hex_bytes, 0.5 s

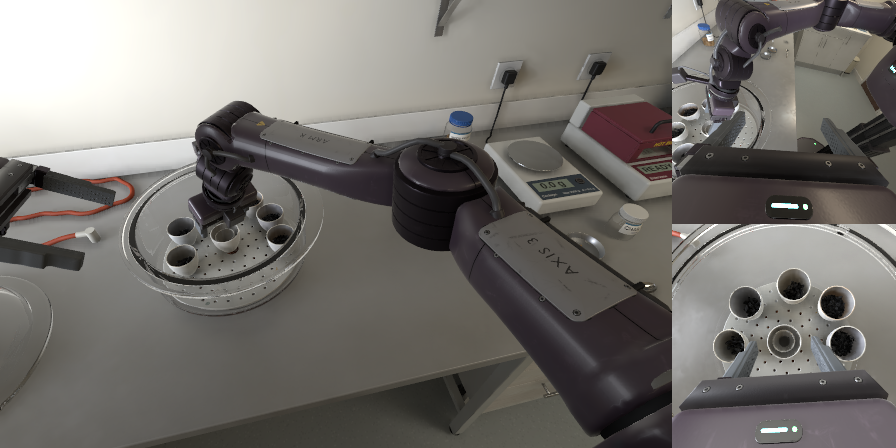R -229 511 499, -30 89 34, 75 0 66, 76. L -289 297 284, 86 50 12, 21 -13 -97, 110. Camera 657, 0 72 69, 100 0 0

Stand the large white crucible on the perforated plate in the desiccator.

9287FE44F7F687A7FD4E4800804800800800800000
